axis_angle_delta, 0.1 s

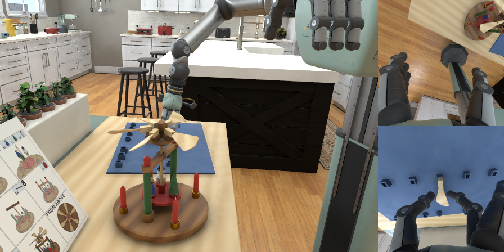R 448 -447 70, 21 1 -98, 21 98 6, 24, tips 0 -22 145, 23 103 129, 0 20 146, -23 102 129. L 418 299 479, 0 0 -100, 0 -100 0, 126, tips 0 76 145, 23 -74 147, 0 -74 147, -23 -74 147. Base. Camera 683 680 493, -26 -90 -34, -96 27 3

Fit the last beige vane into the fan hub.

right position: 0.0 0.1 0.0; rotation: 0.37 -0.66 0.65 0.2; gripper: 2.4; thumb: 0.0 0.0 0.0; index: 0.0 0.1 0.0; middle: 0.0 -0.1 0.0; ring: 0.0 0.0 0.1
left position: 0.0 0.0 0.0; rotation: -0.55 -0.82 0.17 0.1
